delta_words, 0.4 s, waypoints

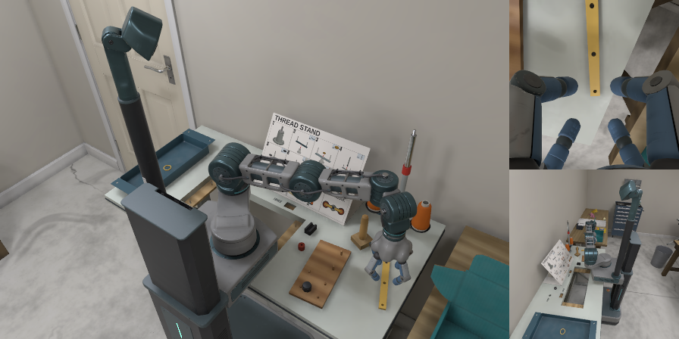R 319 1071 777, 3 100 -1, 44 -2 -90, 60, tips 0 -40 157, 40 0 158, 0 39 157, -39 0 158. Base. Camera 1206, -4 65 76, 100 7 0

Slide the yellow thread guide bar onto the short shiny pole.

R right 1 down 55 near 9 ccw 1 tipleft 2 close 1t500500500i500500500m500500500r500500500 B500500500
